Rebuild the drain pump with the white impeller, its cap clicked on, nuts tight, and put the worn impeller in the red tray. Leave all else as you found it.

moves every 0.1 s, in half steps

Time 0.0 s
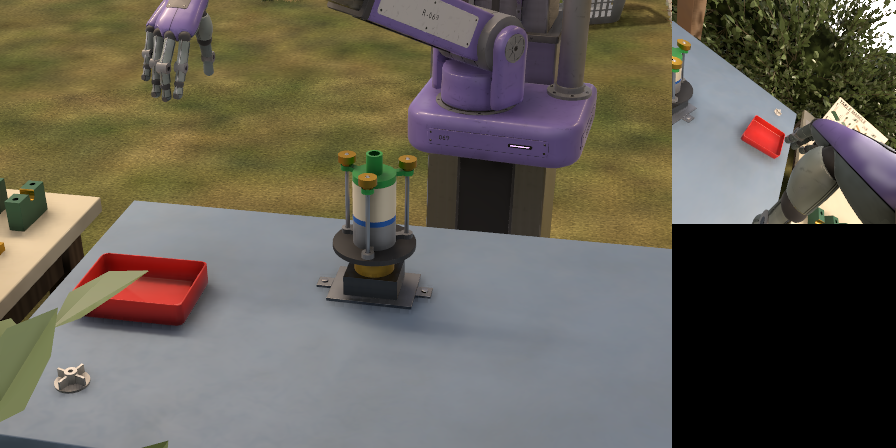C528 R442628602500600500466500406093t515490622i521603619m504605623r487605619l472601598e465589644

R502498501
hold
R499500502
R499500502e498502499
Re500500500
Re499498502
Re499498502
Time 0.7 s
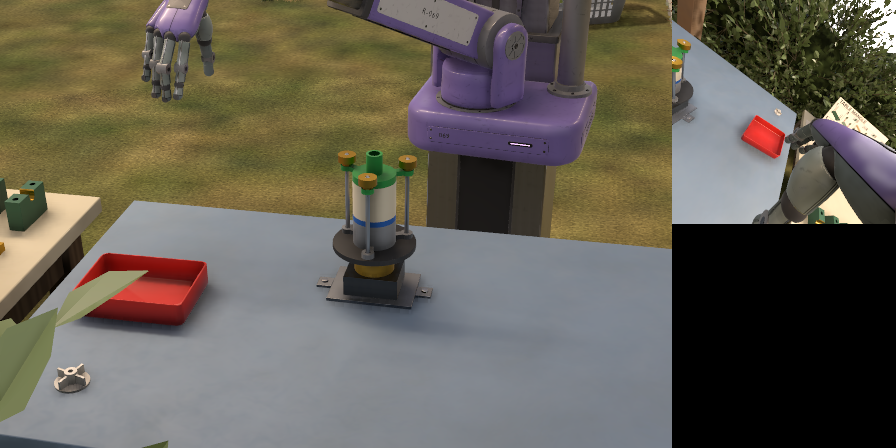C528 R442628602500600500466500406093t515490622i521603619m504605623r487605619l472601598e465589644

Re502496501
Re502498501
Re499498502
Re502496501
Re502494501
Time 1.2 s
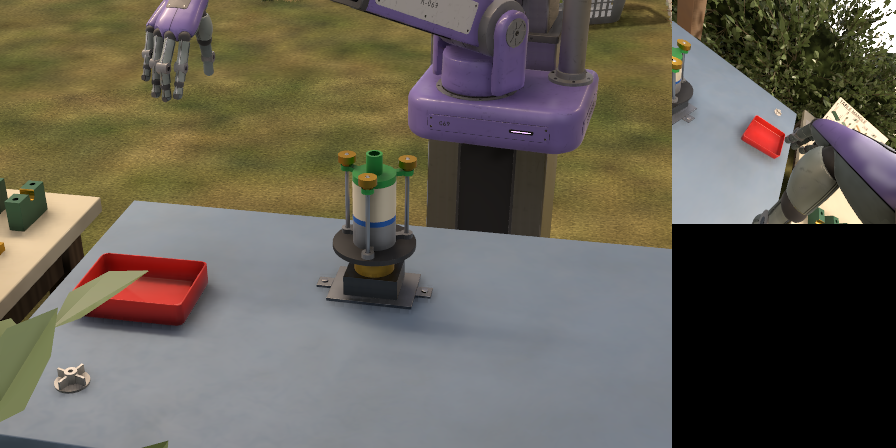C528 R441628602500600500466500406093t515490622i521603619m504605623r487605619l472601598e465588644

Re502496501
Re502496501
Re502496501
Re502496501
R501500502e501496502
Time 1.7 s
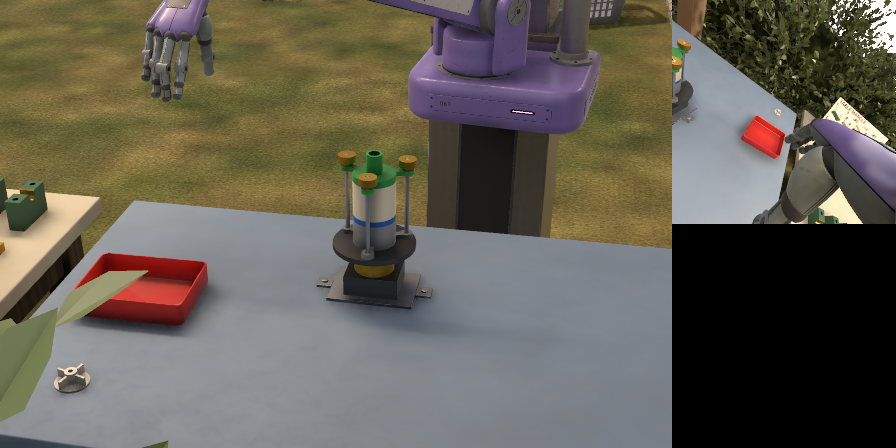C528 R441628602500600500466500406093t515490622i521603619m504605623r487605619l472601598e465586644

Re501496502
Re502494501
Re502494501
R500498500e500494500
Re499492502
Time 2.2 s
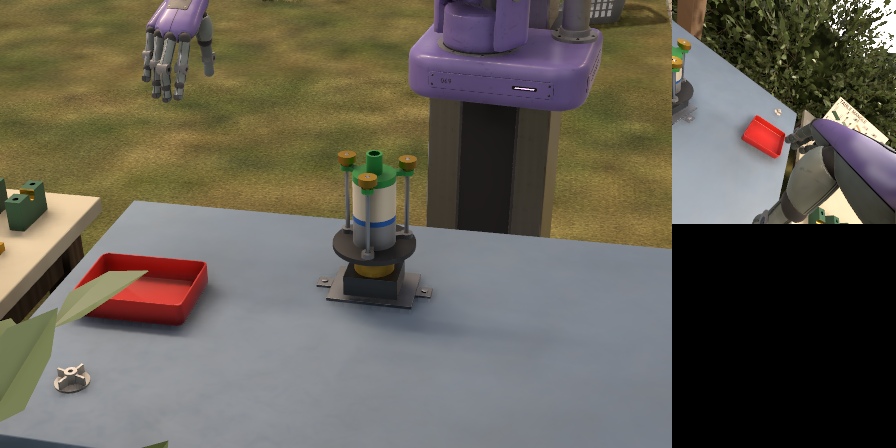C528 R442628602500600500466500406093t515490622i521603619m504605623r487605619l472601598e466585645

Re501492502
Re502494501
Re504492501
Re501492502
Re501492502
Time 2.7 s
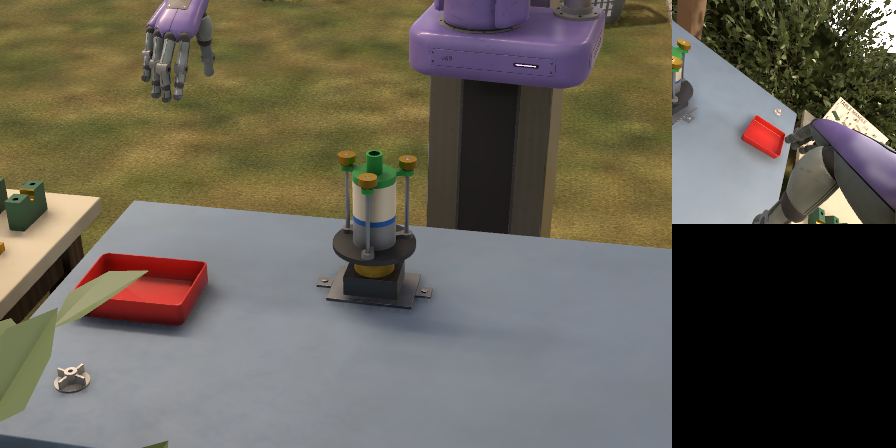C528 R442628602500600500466500406093t515490622i521603619m504605623r487605619l472601598e466583645

Re501492502
Re501492502
Re502492501
Re502492501
Re502494501
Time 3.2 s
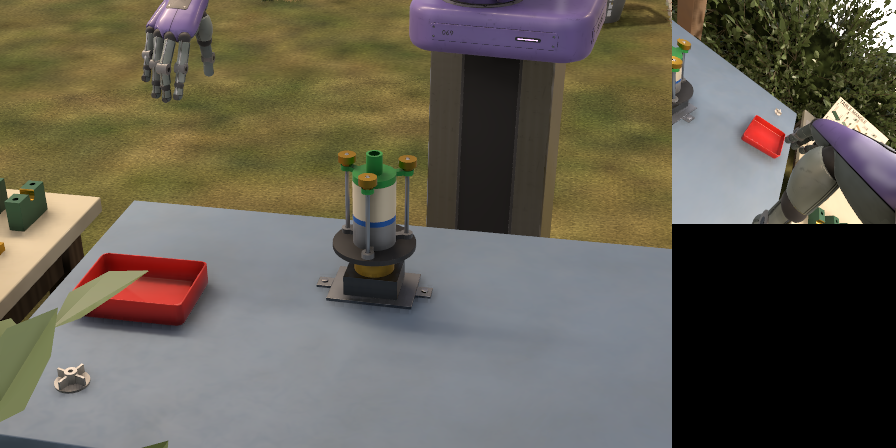C528 R441628602500600500466500406093t515490622i521603619m504605623r487605619l472601598e466581645

Re502494501
R501496502e502494501
Re501492502
Re500496500
Re500496500
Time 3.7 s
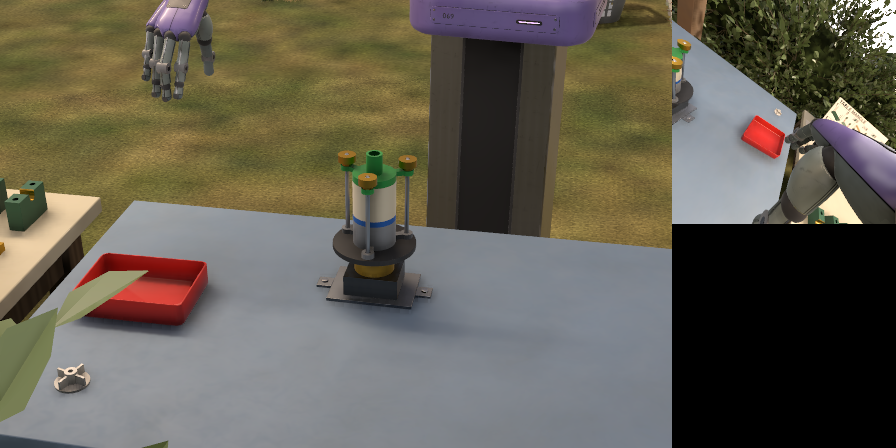C528 R441628602500600500466500406093t515490622i521603619m504605623r487605619l472601598e467580645

Re500498500
hold
Re500498500
hold
hold
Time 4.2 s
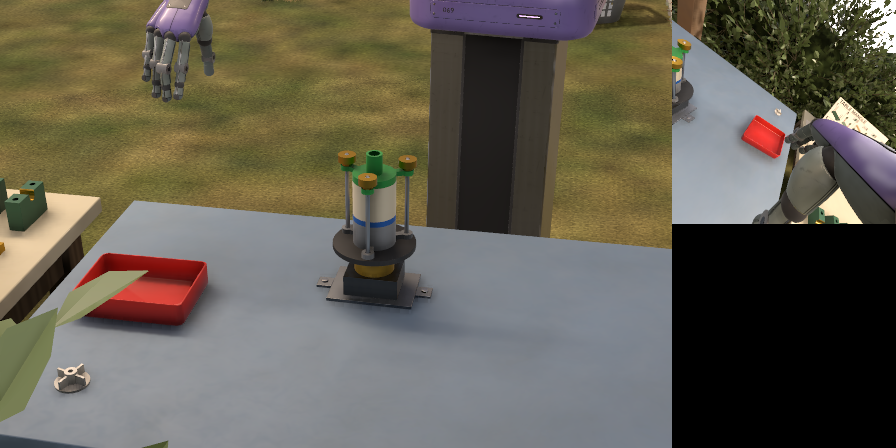C528 R442628602500600500466500406093t515490622i521603619m504605623r487605619l472601598e467580646

hold
R504482499500498500500
R510470492500496500500
R528466474500492500500
R549474457500486500500
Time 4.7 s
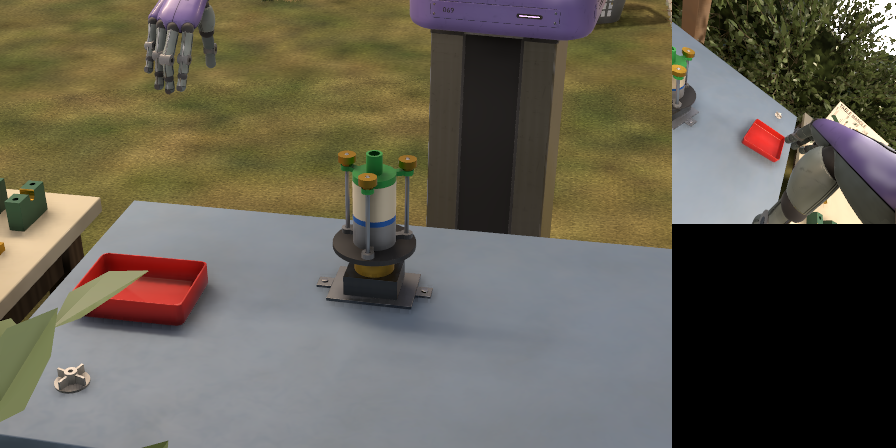C528 R444624600500600500469500405093t515490622i521603619m504605623r487605619l472601598e468576644

R568480440500482500500
R579486428500480500500
R585494424498478499500
R585498424498478499500
R585504424498478499500
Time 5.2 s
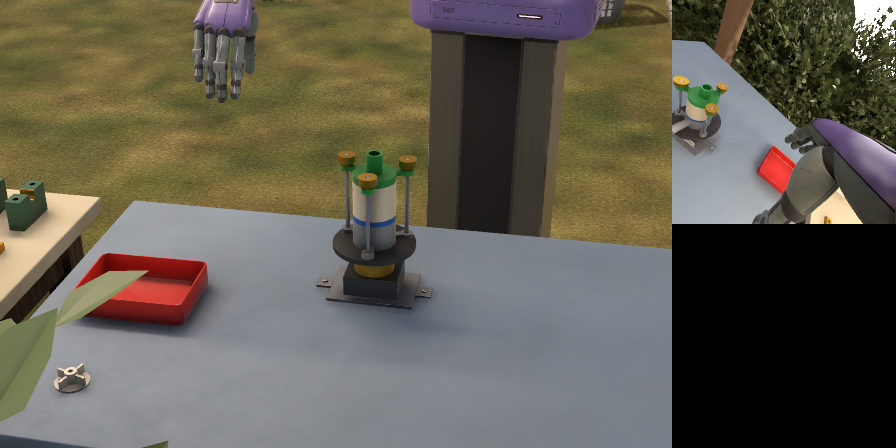C528 R464621582499600500486500401093t515490622i521603619m504605623r487605619l472601598e480574629

R583508423501478498500
R580512426501478498500
R577516430498478499500
R560524448498482499500
R543528464498486499500
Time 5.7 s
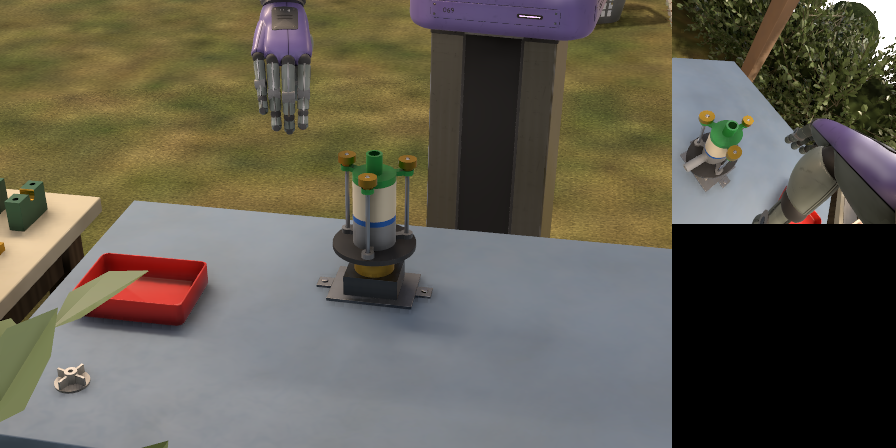C528 R483625563499600500505500400093t515490622i521603619m504605623r487605619l472602598e491577612

R521518483
hold
hold
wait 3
R499496504
hold
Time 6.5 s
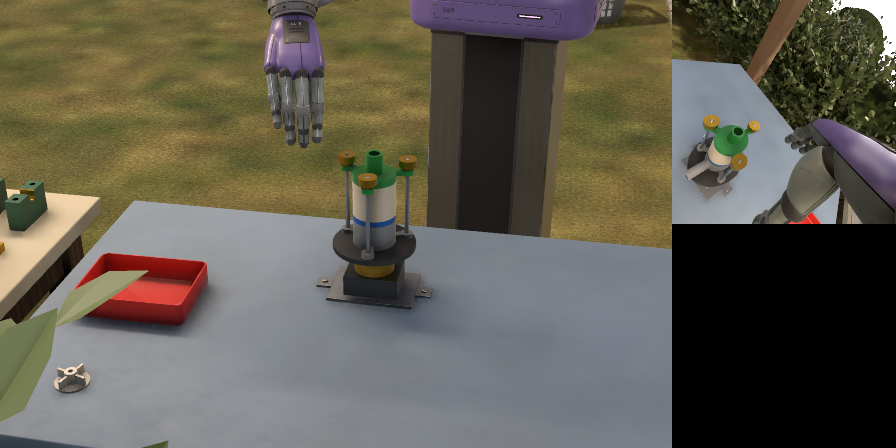C528 R486628561500600500508500400093t515490622i521603619m504605623r487605619l472602598e493579610

R499496504
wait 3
R501498502
B500499500
R503498503
R503498503 B501498500
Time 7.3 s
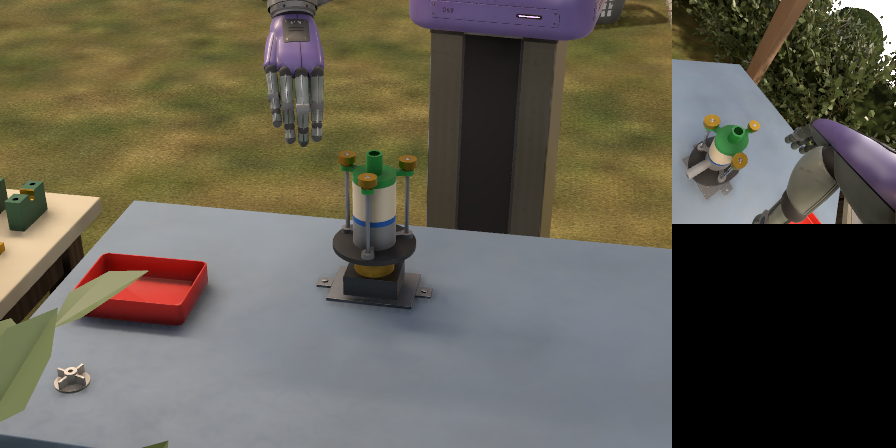C528 R486627561500600500508500400093t515490622i521603619m504605623r487605619l472602598e493579610

R505498503 B502497500
R506498502 B502497500
R508498502 B502497500
R512498503 B502496500
R511498505 B503495500
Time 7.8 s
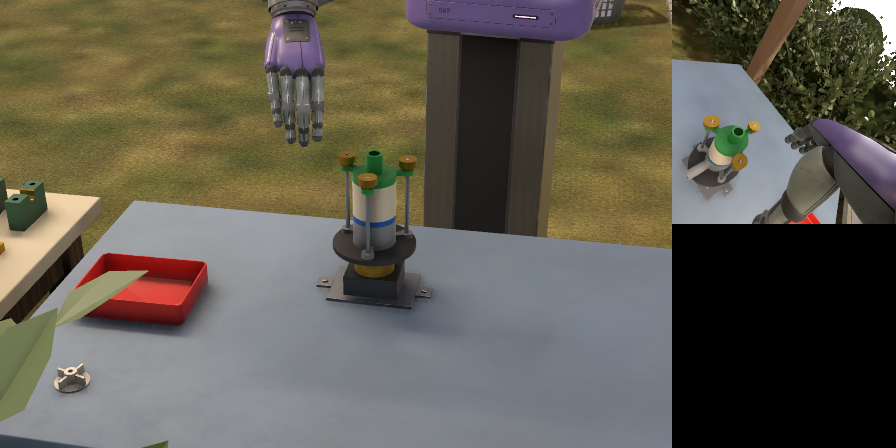C528 R486627561500600500508500400093t515490622i521603619m504605623r487605619l472602598e493579610

R511498505 B503495500
R514498504 B503494500
R515498504 B503494500
R515498506 B504493500
R515498504 B504493500
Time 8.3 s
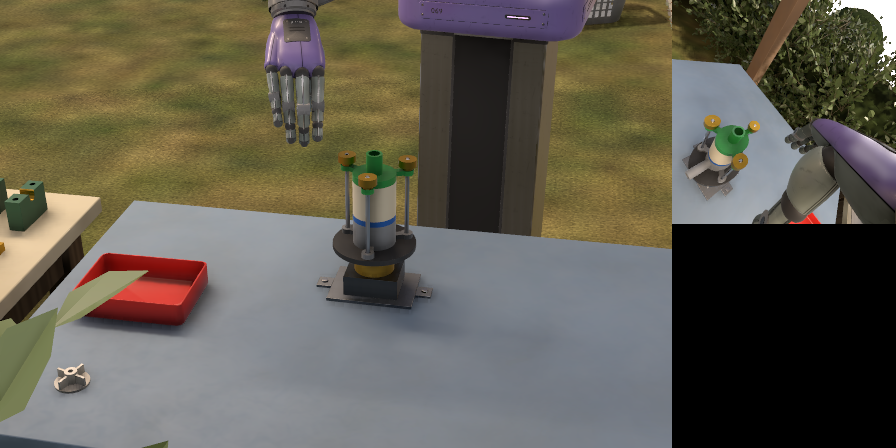C528 R486627561500600500508500400093t515490622i521603619m504605623r487605619l472601598e493579611

R517498505 B504492500
R519498505 B504492500
R519498505 B505491500
R521498506 B505491500
R521498506 B505491500
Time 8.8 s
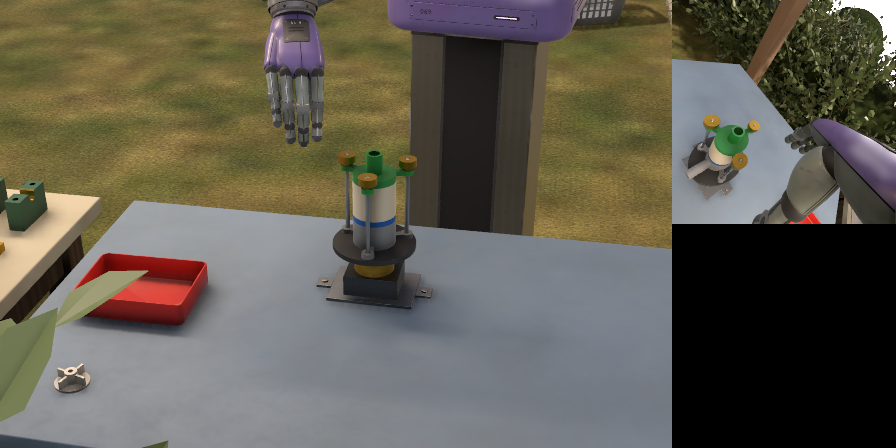C528 R486628561500600500508500400093t515490622i521603619m504605623r487605619l472602598e492579611

R523498506 B506490500
R524498504 B506489500
R524498504 B506489500
R525498507 B506489500
R527498507 B506488500
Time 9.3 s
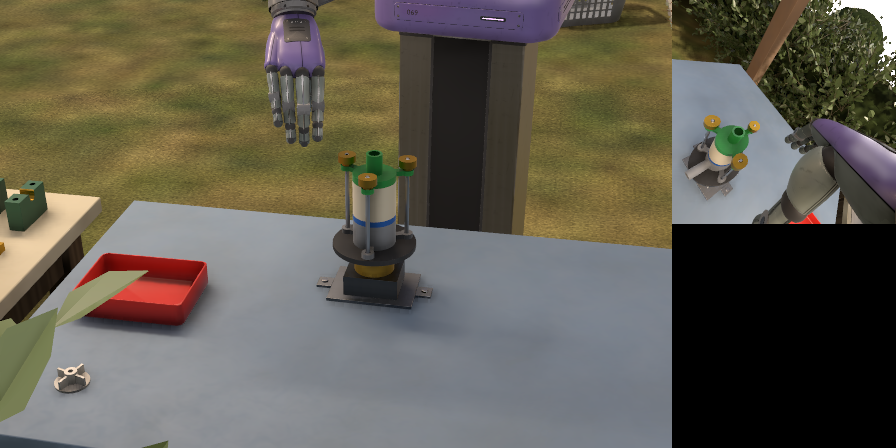C528 R486627561499600500508500400093t515490622i521603619m504605623r487605619l472601598e491579611

R528498505 B507488500
R527498507 B507488500
R529498506 B507487500
R531498506 B507487500
R531498508 B507487501
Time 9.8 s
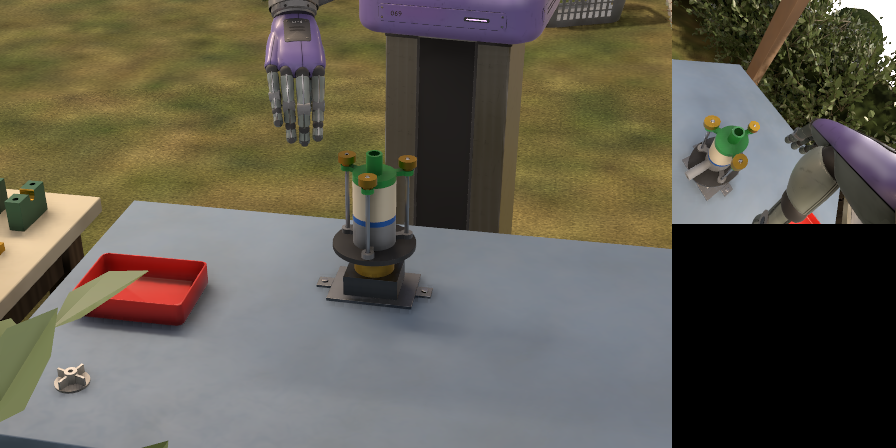C528 R486627561500600500508500400093t515490622i521603619m504605623r487605619l472602598e490579612

R531500508 B507486501
R531498506 B508486500
R531498506 B508486500
R533498507 B508486500
R535498507 B508485500
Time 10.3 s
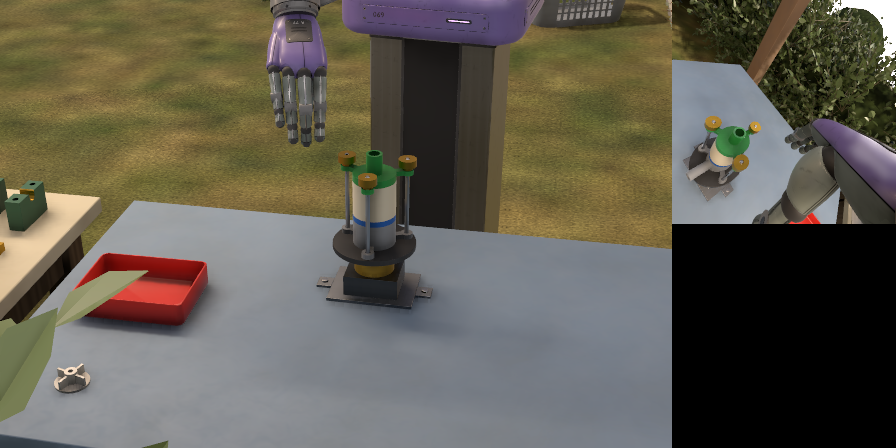C528 R487627561499600500508500400093t515490622i521603619m504605623r487605619l472601598e490580612

R533498509 B508485500
R533498507 B508485500
R535498507 B509484500
R535498507 B509484500
R533500507 B508484500
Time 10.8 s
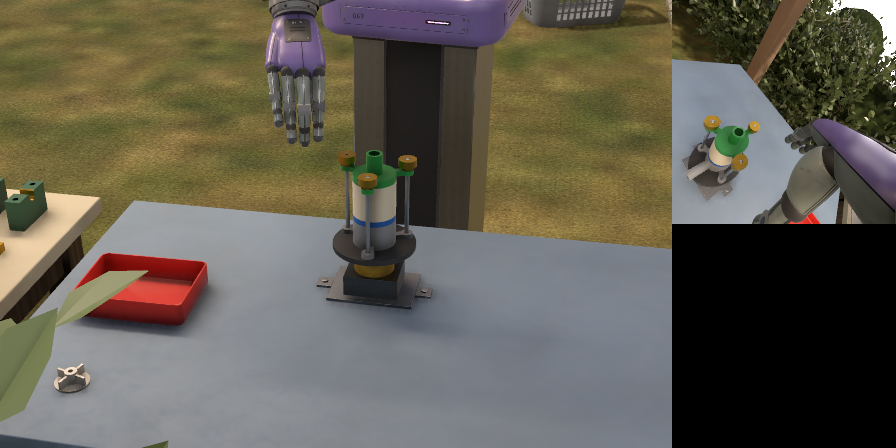C528 R486627561499600500508500400093t515490622i521603619m504605623r487605619l472602598e488580613

R537498508 B508484500
R535498509 B509484500
R535498507 B509485500
R537500508 B509484500
R537498508 B509484500
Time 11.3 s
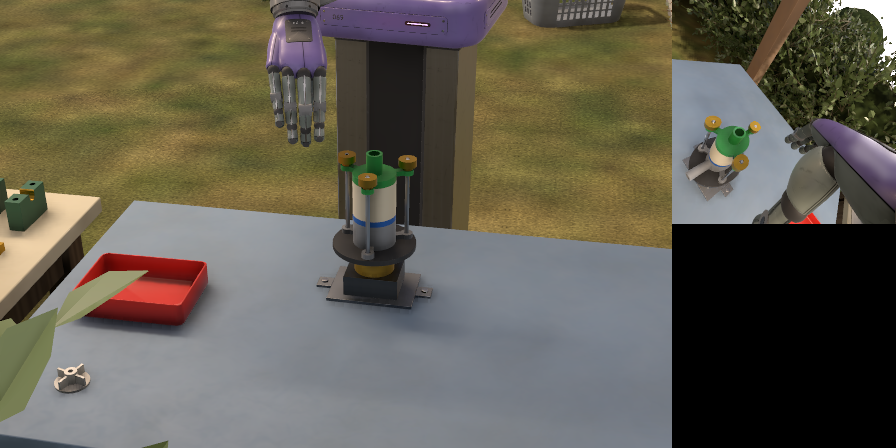C528 R487628561499600500508500400093t515490622i521603619m504605623r487605619l472601598e487580613

R537498508 B509484500
R535498507 B509484500
R535498507 B508484500
R533498507 B508484500
R537498508 B509484500
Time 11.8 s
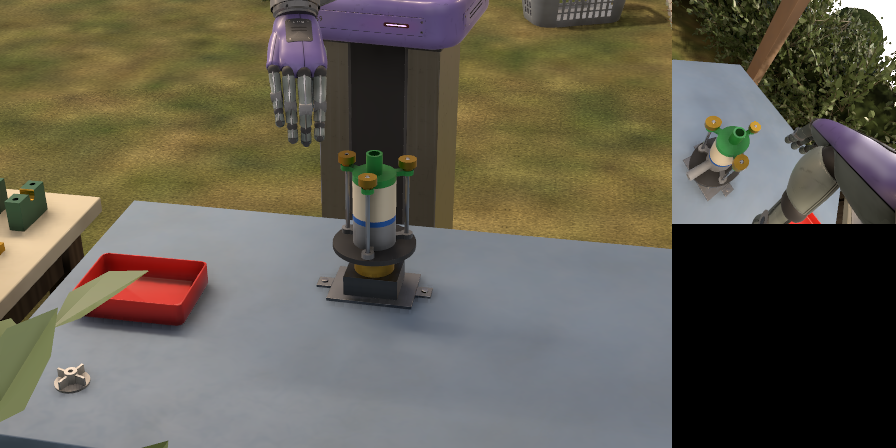C528 R487627561499600500508500400093t515490622i521603619m504605623r487605619l472602598e485580614

R535498507 B509484500
R535498507 B509484501
R535498509 B509484501
R535498509 B508484500
R533498507 B508484500
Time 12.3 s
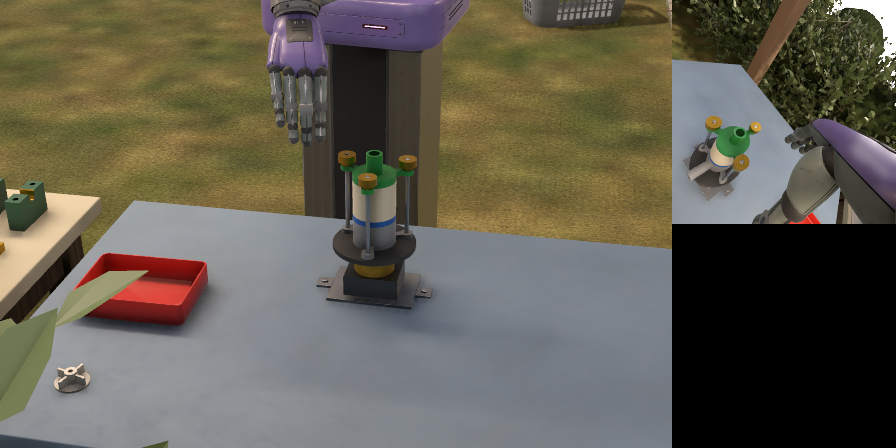C528 R487627561499600500508500400093t515490622i521603619m504605623r487605619l472602598e483580614

R533498507 B508485500
R535498507 B509485500
R533500507 B508485500
R531498506 B508485500
R531498508 B508486500
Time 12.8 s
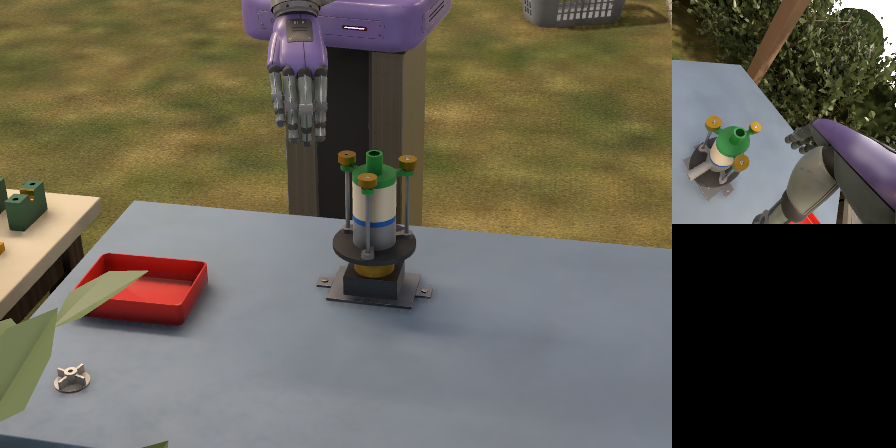C528 R487627561499600500508500400093t515490622i521603619m504605623r487605619l472602598e482580614

R531498508 B508486500
R531498506 B507486500
R529498508 B507487500
R529498508 B507487500
R528500505 B507487500
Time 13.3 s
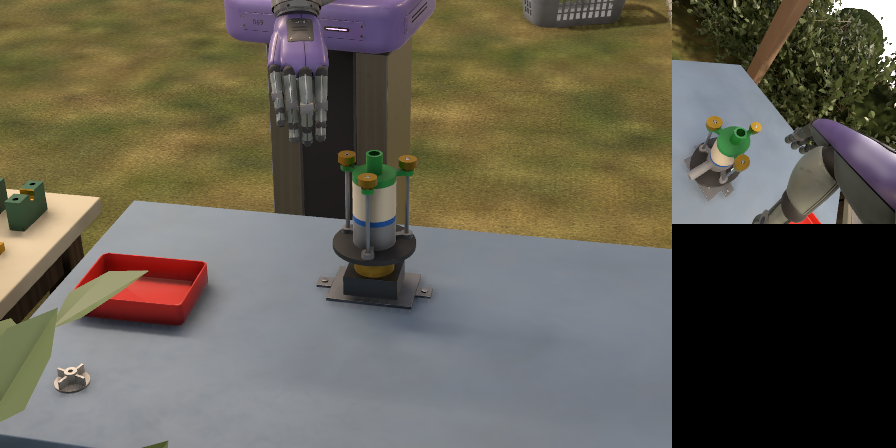C528 R487627561499600500508500400093t515490622i521603619m504605623r487605619l472602598e480580614

R528498505 B507487500
R525498507 B507488500
R525498507 B507488500
R525498507 B506489500
R523498506 B506489500
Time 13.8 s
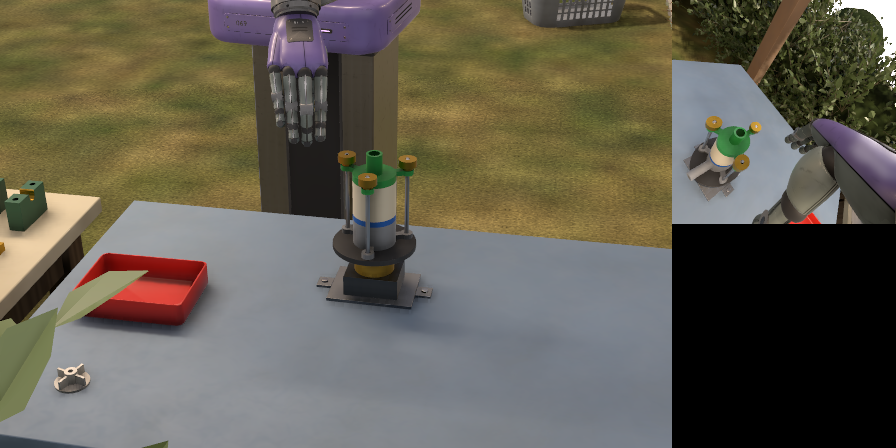C528 R487627561500600500508500400093t515490622i521603619m504605623r487605619l472602598e479580614

R523498506 B506489500
R522498504 B506489500
R519498505 B505490500
R521498506 B505491500
R519498505 B505492500
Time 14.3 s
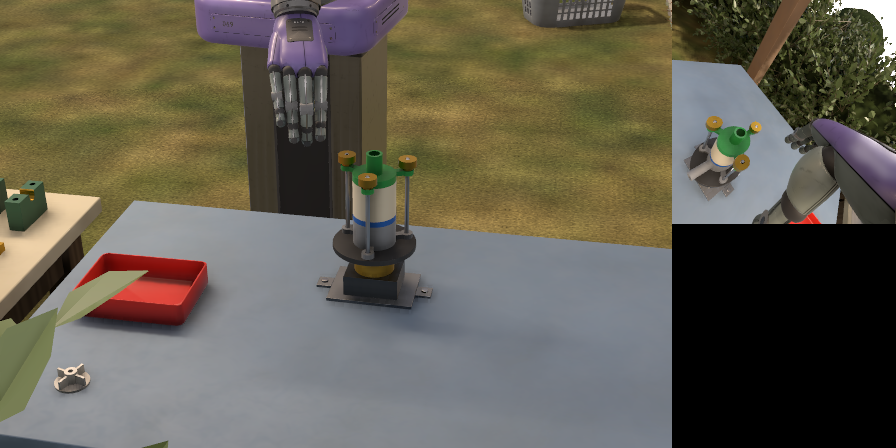C528 R487627561500600500508500400093t515490622i521603619m504605623r487605619l472602598e477580614

R517498505 B505492500
R515498504 B504492500
R515498506 B504492500
R515498506 B504493500
R514498504 B503494500
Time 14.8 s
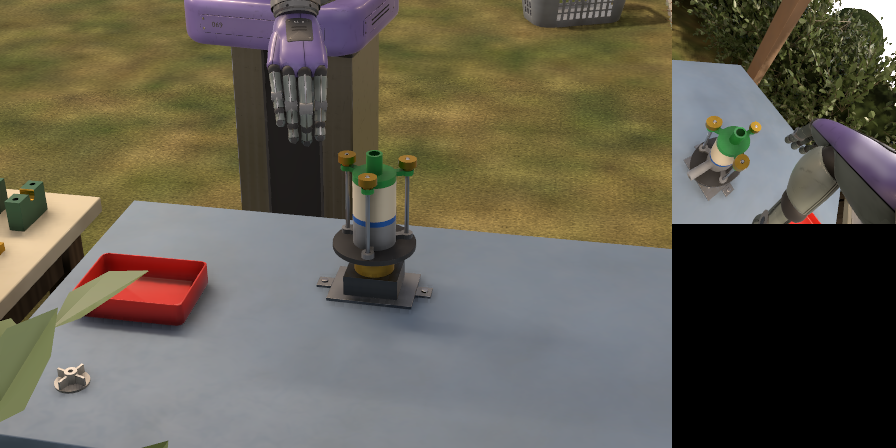C528 R487627561500600500508500400093t515490622i521603619m504605623r487605619l472601598e476580614

R512498503 B503494500
R510498503 B503495500
R507498504 B503495501
R510500503 B502496500
R507498504 B502496500
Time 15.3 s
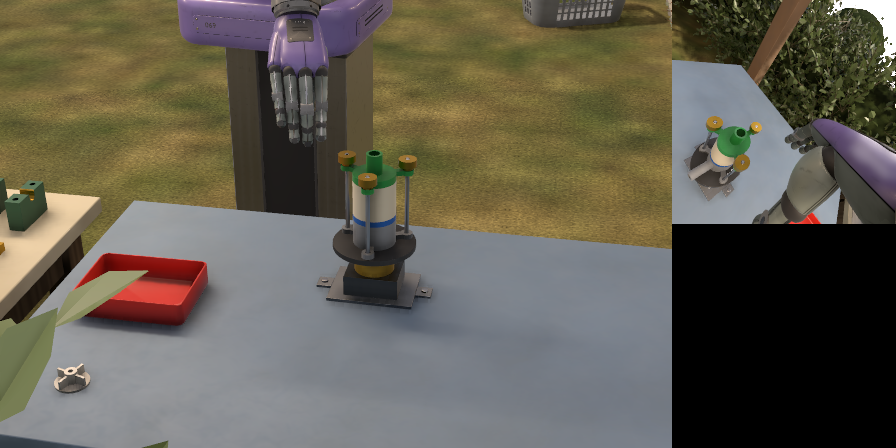C528 R487628561500600500508500400093t515490622i521603619m504605623r487605619l472602598e476580614

R505498503 B502497500
R503498503 B502497500
R504498501
B501498500
R501498502
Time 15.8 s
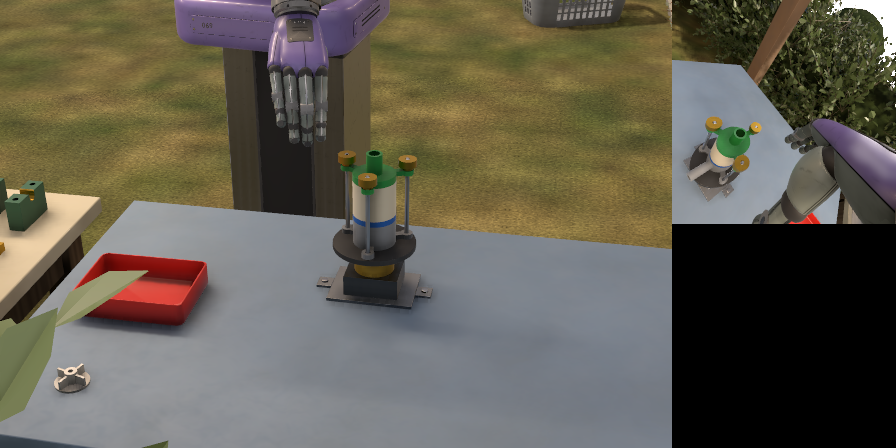C528 R487627561500600500508500400093t515490622i521603619m504605623r487605619l472602598e475580613

hold
hold
hold
Ri499500500m500496501r500499500
Ri497500500m500479500r500485503l500495503
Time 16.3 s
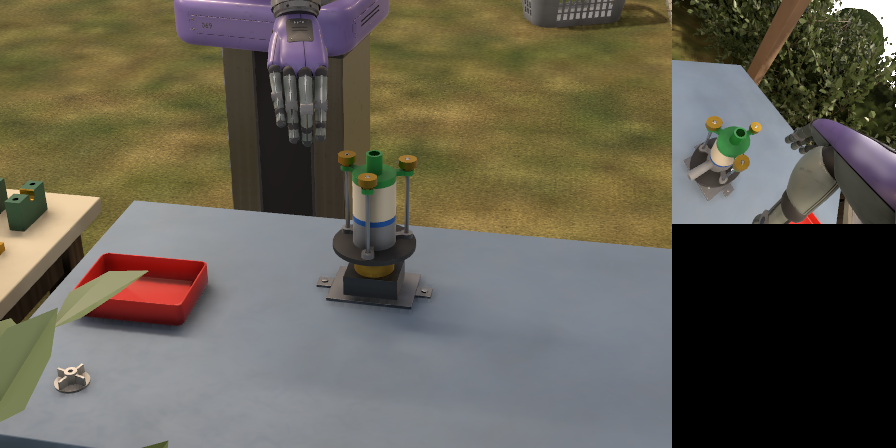C528 R487627561500600500508500400093t515490622i521603619m504603623r487604620l472601598e475580613

Ri496500500m501449487r500456498l502473507
Ri496500500m502442471r503435474l506447497
Ri497500500m502457470r504444459l509441476
Rr503470466l507460470
Rm501494491r502491479l504483476
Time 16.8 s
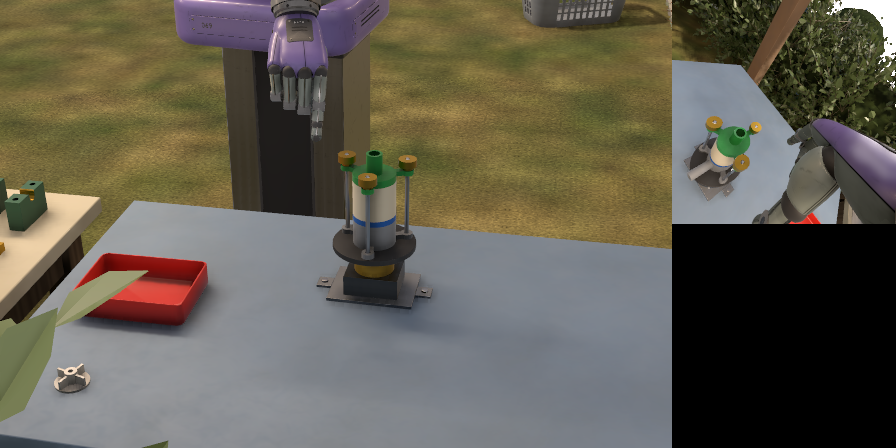C528 R487627561500600500508500400066t515490622i516603619m506540594r491533585l479536580e475580613

Rm500496493r500498493l502496491
R500498500t500501500i500499500m500497494r500499495l502497493
R513498489500496500500t500505500i500496501l502498495
R530500475500492500500t500508500i499493502
R549502455500488500500t500510500i499491503
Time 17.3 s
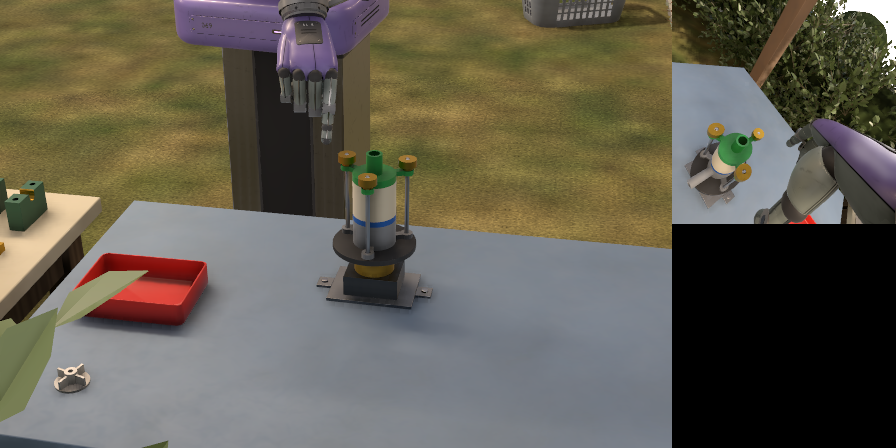C528 R490627559500600500511500401059t515495622i516600620m506536587r491532579l481532571e477580611

R561506444500484500500t500511500
R566510439501484498500t500511500i500494502
R563514444501484498500t500511500i500493501
R546516459499486498500t500509500i500491501
R530518475498490499500t500507500i500489501
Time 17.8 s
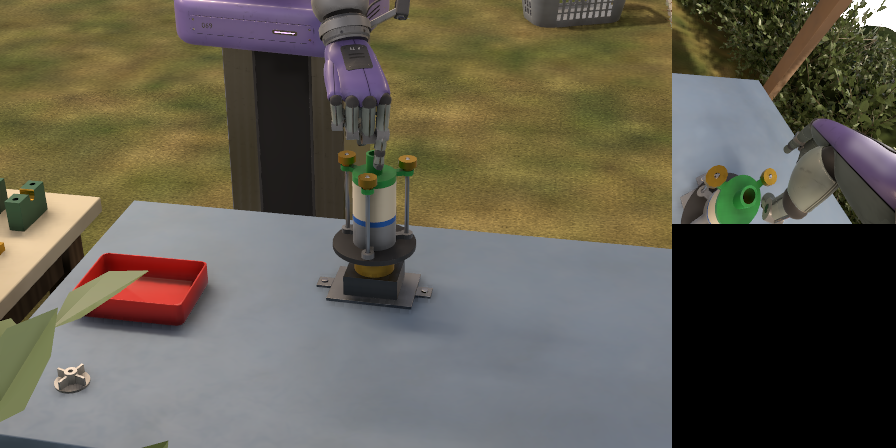C528 R506631544500600500525500403035t515512622i515586622m506536587r491532579l481532571e488582595

R513514489t500505500i500491501
Rt500504500i500491501
Rt500504500i500495500
Rt500505500i500499500
Rt500505500i500498500
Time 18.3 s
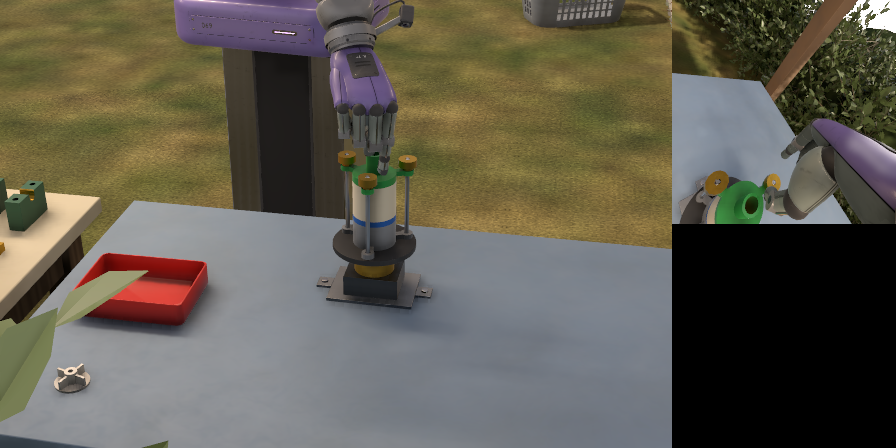C528 R507633543500600500526500403024t515518622i515577623m506536587r491532579l481532571e489584593

Rt500500499i500497500
Rt500501500
Rt500499500i500497500
Rt500502500i500500499
R495502503
R486510507500502500500i500501500
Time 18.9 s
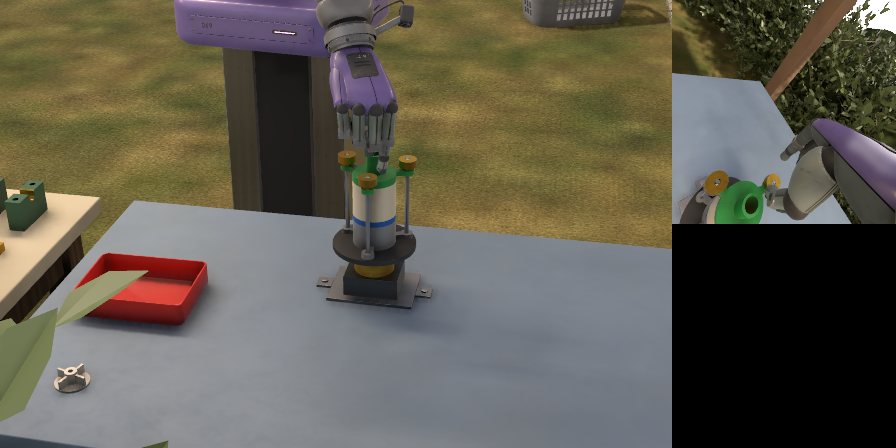C528 R507633543500600500526500403019t515521622i515573623m506536587r491532579l481532571e489584593

R479520507
R484526506500502500500
R493526504
R498520501
R498510501
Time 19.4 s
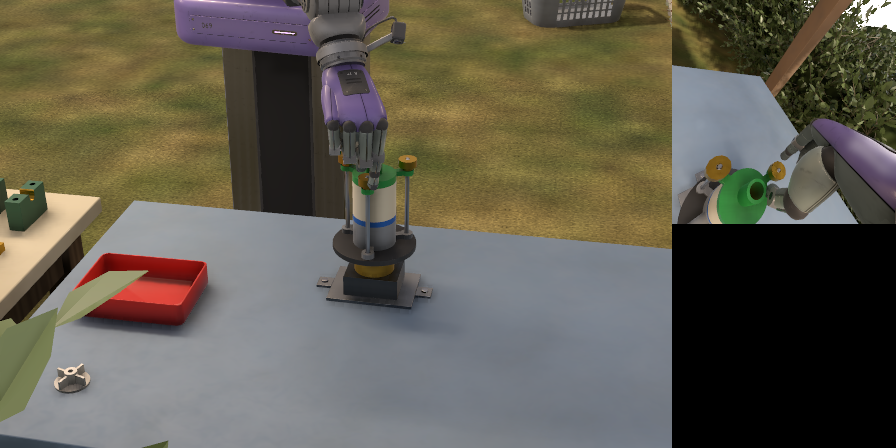C528 R505639544500600500525500403019t515521622i515574623m506536587r491532579l481532571e487589594

R498504501
hold
R499498502t500502500i500493499
Rt500506500i500491499
Rt500509500i500493499
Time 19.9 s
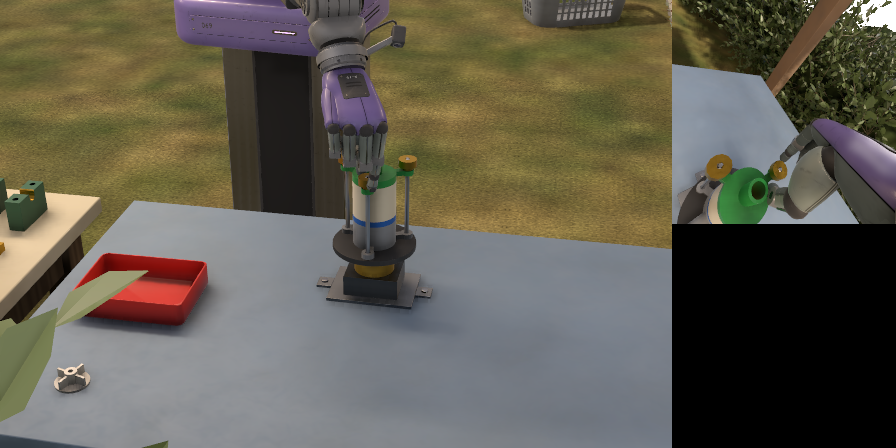C528 R505640544500600500525500403014t515523622i515568623m506536587r491532579l481532571e487590594

Rt500511500i500495500
Rt500501499i500501500r500500499
Rt501507497i502491498m500499497r501499497l501500498
Rt502518492i503478494m500498496r501499496l502499496
Rt503527487i505469488m500498496r500499496
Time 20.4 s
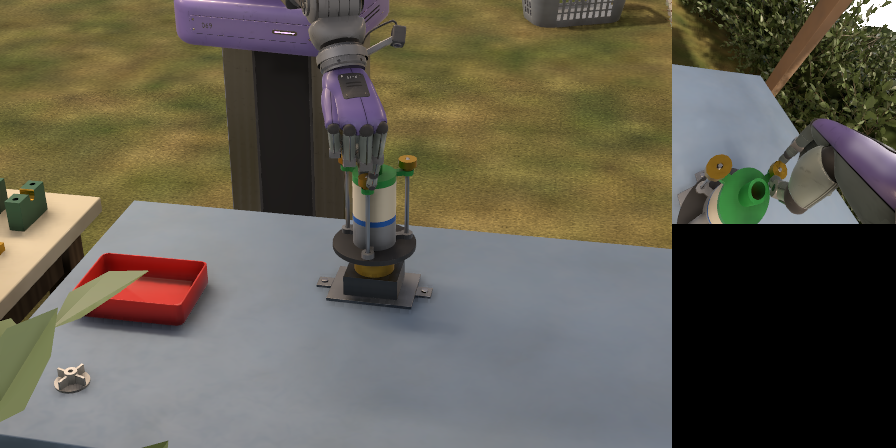C528 R505640544500600500525500403004t516531620i516565622m506535585r492531577l482532569e487590594

Ri505471489m500498496r500499496l502500496
Rt503528487i505469488m500498496r500499496l502500496
Ri505469488m500498496r500499496l501500496
Rm501499496r500499496l501499496
Rm501499496r500499496l500499496
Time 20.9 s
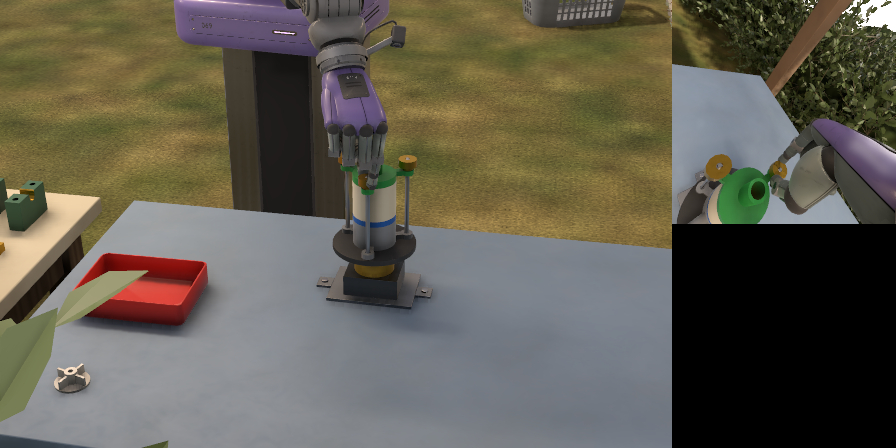C528 R505640544500600500525500403001t515532620i517564622m506533579r492529571l483531562e487590594

Rm500499496r500499496l500500496
R499498504500494500500m500499496r500499496
R499498502500484500500t505527487m500499496r500499496l500500498
R498498501501466498500
R498498501501450498500m500500497r500500497l501500499
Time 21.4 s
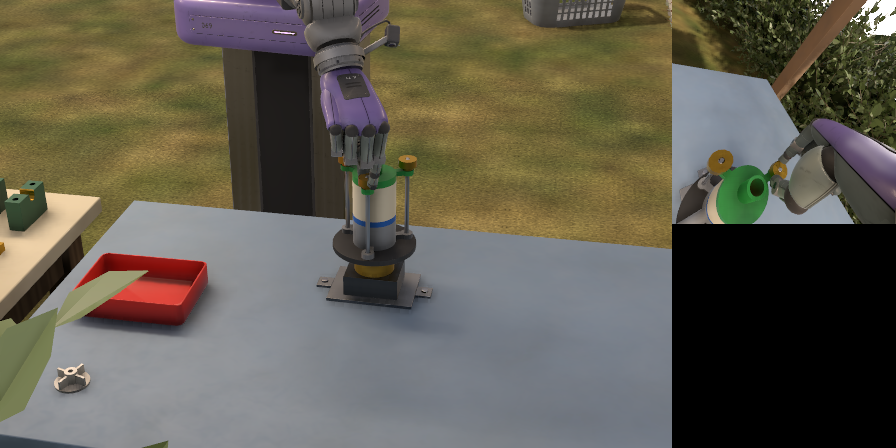C528 R505640544500600500532500405000t515532620i516564622m507531574r492528567l483531558e484590593

R499498504500426500500
R499498504500406500500
R499498502500394500500m500501498r500501498
R499498502501392498500
R499498504501392498500
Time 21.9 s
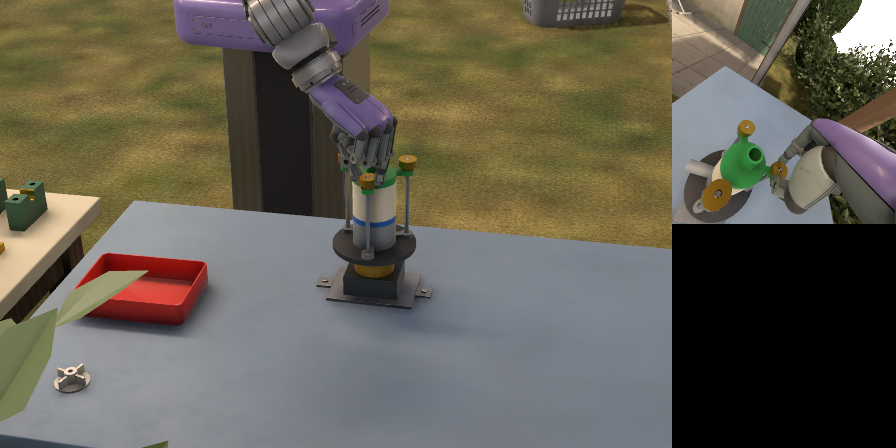C528 R505640544500600500592500461001t515532620i516564622m507532570r492529565l484531556e474590576

R499498504501394498500
R499498504502392501500
R499498504502392501500
R499498504502392501500
R499498504500400500500t504523490i504475491
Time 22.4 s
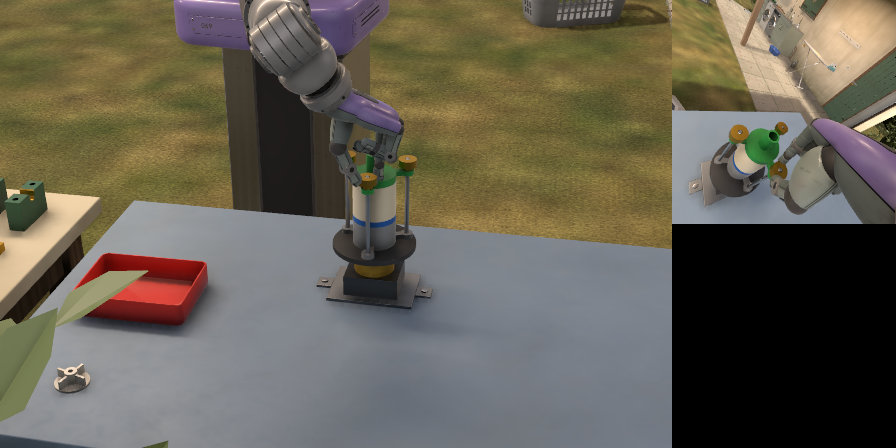C528 R505640544500600500590500543001t515532620i516564622m507532570r492529565l484531556e478590552

R499498504502436501500t501509497i501490498r500500499
R499498504502486501500t499500500i500501500r500499500
R497498505499544502500t499500500r499500500
R497498505499590502500i500501500r500500499
R497498503500614500500t500500499i500501500r500501499
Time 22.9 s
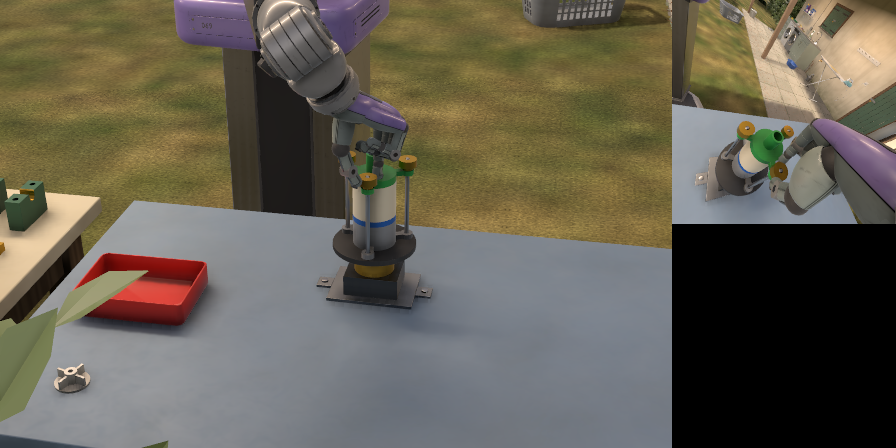C528 R504640544499600500587500550005t514529621i516566623m507532570r492528565l484531556e478589552

R499498502500620500500t501498499i500502500
R499498502498620499500i500503500
R499496502498620499500i500502500
R497496503498620499500t500497501m500501507r499500503l500499504
R497496503496620499500t500498502i499503500m499504517r499502513l499502514
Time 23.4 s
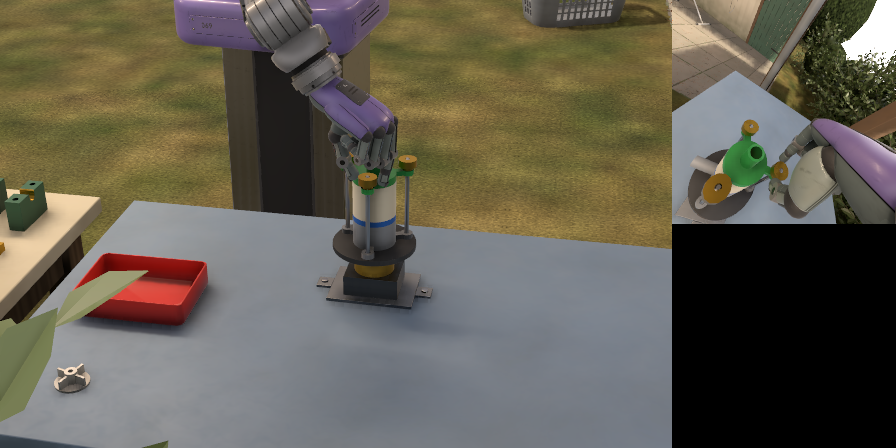C528 R505640544500600502587501450009t515527620i516569623m507533571r492529566l484531557e475590579

R497496503496620501500t500502502i499499500
R499496502496616501500i499495500l499502510
R500494500496582501500t500505500i500491499
R500494500496542501500t500505500i500503500
R498496501t500503499i500497500
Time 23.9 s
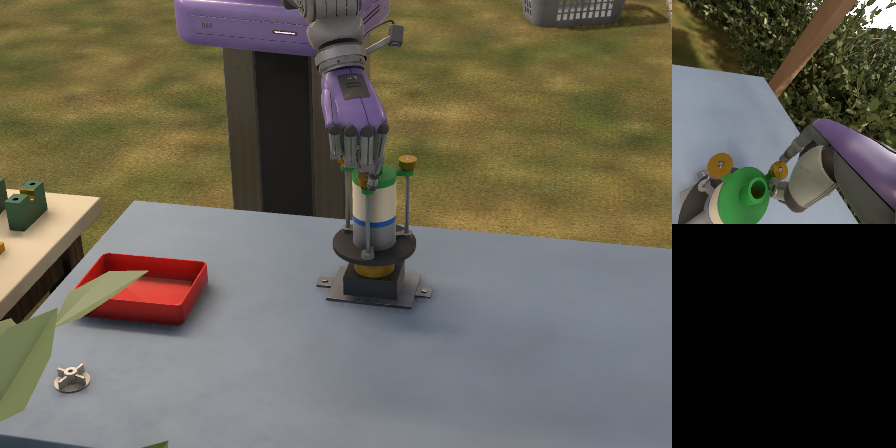C528 R505640544500600501526501403007t515530622i515567623m506536587r492531578l482532570e486589594

R497498503498500499500t501515495i502486497m500499497r500500497l501500498
R498498501498490499500t503526489i504472492m500498496r500499496l501499496
R500498500500480500500t503527488i505471491m500498496r500499496l502499496
R499498502500446500500t503527487i505471490m500498496r500499496l502499496
R499498502500408500500t504528487i505471490m500498496r500499496l502500496
